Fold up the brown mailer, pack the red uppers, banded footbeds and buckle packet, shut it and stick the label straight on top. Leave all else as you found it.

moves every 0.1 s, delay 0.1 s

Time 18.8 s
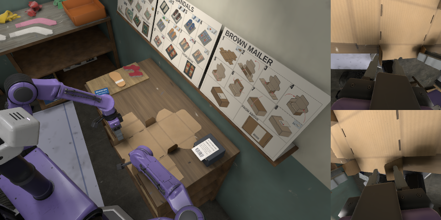C552 R463757370476591533553541425042e519683283 L440748404513597482540478411043e374641383

R508495485496500496500 L508495489516540498500
R505497487493500494500 L510496488516541497500
R502500489491500492500 L510496487516542497500
R499502490488500490500e491481523 L511496486517545497500
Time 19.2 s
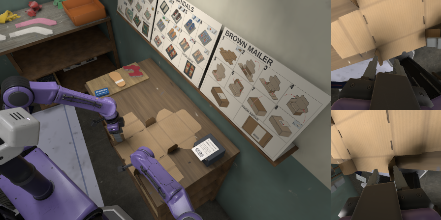C552 R466755366480593530554536424042e519681281 L442746401510599493503493400046e375640380

R497504491486501488500e487478531 L512496485518548497503
R496504492485501486500e484476536 L513496484518550497500
R496504492486501486500 L513495484517548497503
R496503493488500488500 L511496486515541497500
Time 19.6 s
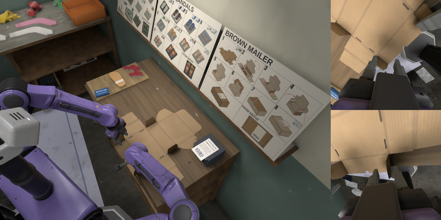C552 R465756363492598516557518420042e515675289 L446745396513599507452512413049e374638376

R497502494490500491500 L509497489512532498500
L506498493508520499500
R499500498
R500500500499500499500 L502499499501504500500
